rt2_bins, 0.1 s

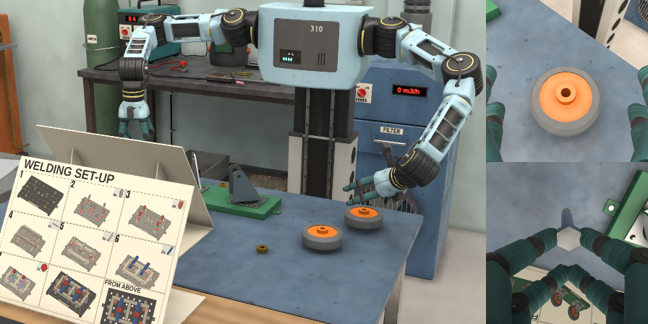R 395 -409 947, 0 0 -100, -34 94 0, 12, tips 18 -13 131, 19 16 131, -19 6 130, -19 -4 130. L 361 278 906, -58 -58 -57, -71 71 0, 112, tips 19 66 131, 19 -66 131, -19 -66 131, -19 65 131. Base. Camera 1848 592 1495, -86 -39 -33, -42 91 1

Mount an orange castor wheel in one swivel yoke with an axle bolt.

0 128 128 128 128 128 128 255 128 128 128 128 128 128 128 128 128 128 128 128 127 127 124 128 128 128 0 128 128 128 128 128 128 128 128 128 128 128 128 128 128 128
